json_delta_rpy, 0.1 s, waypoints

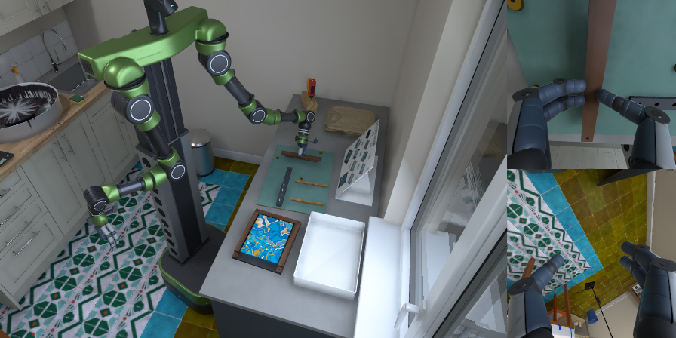R 44 -494 197, 32 -13 -94, 95 1 32, 84, tips 0 -51 146, 12 50 147, -12 50 147. L 331 602 54, 0 0 -100, 32 -95 0, 14, tips 0 16 129, 12 -16 131, -12 -16 131. Base. Camera 1147 -840 1443, -47 57 -67, 79 61 -3

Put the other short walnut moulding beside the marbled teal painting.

{"right": {"position": {"x": 0.1, "y": -0.4, "z": -0.3}, "rotation": {"roll": 0.2, "pitch": 0.1, "yaw": 0.3}, "thumb": {"thumb_x": 0.0, "thumb_y": 0.3, "thumb_z": 0.2}, "index": {"index_x": 0.0, "index_y": 0.3, "index_z": 0.0}, "middle": {"middle_x": 0.0, "middle_y": -0.2, "middle_z": -0.3}}, "left": {"position": {"x": 0.3, "y": -0.1, "z": 11.2}, "rotation": {"roll": -0.1, "pitch": 0.0, "yaw": -0.4}, "grip": 0.00, "thumb": {"thumb_x": 0.0, "thumb_y": -6.0, "thumb_z": -3.0}, "index": {"index_x": 0.0, "index_y": 4.9, "index_z": -2.1}, "middle": {"middle_x": 0.0, "middle_y": 4.9, "middle_z": -2.1}}, "base": {"forward": 0.1, "left": -0.2, "turn_left": 0.0}}
